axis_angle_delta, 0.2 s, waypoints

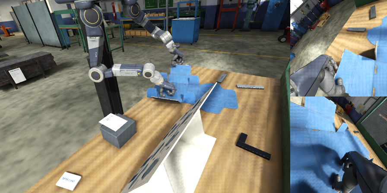R 420 -70 -1, 2 0 -100, 81 58 2, 17, tips 17 24 106, 17 70 108, 6 43 74, -10 41 66, -22 39 59. L 417 215 101, -6 -8 -100, -65 -75 10, 17, tips 17 -24 106, 17 -69 108, 6 -43 75, -10 -40 66, -22 -39 59. Base. Camera 639 -867 521, -37 77 -53, 92 39 -8

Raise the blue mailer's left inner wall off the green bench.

right position: -0.2 -0.1 -0.9; rotation: -0.53 0.85 0.05 0.9; gripper: 2.0; thumb: 0.2 0.1 0.1; index: -0.2 0.6 0.3; middle: 0.0 0.0 0.0; ring: 0.0 0.0 0.0; little: 0.0 0.0 0.0
left position: -0.1 -2.4 1.9; rotation: -0.03 0.03 -1.00 6.9; gripper: 1.6; thumb: 0.0 0.0 0.0; index: 0.0 0.1 0.0; middle: 0.0 0.0 0.0; ring: 0.0 0.0 0.0; little: 0.0 0.0 0.0
base: 0.0 0.0 0.0
